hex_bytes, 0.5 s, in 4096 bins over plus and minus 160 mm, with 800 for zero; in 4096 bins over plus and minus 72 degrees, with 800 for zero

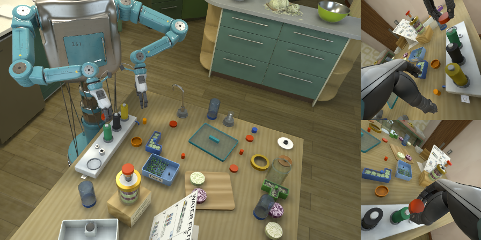R -260 945 979, 0 100 0, 52 0 -86, 34, tips 15 18 125, 21 68 125, 4 67 125. L -119 992 1166, 0 100 0, -36 0 93, 88, tips 15 5 124, 21 -99 126, 4 -98 125. Base. Camera 1146, 6 69 72, 100 -9 0

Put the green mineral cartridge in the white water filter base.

8027FE8C181080D80ECB7800800800800800800800800800800800800800800800167800800800800800800800800800800800800
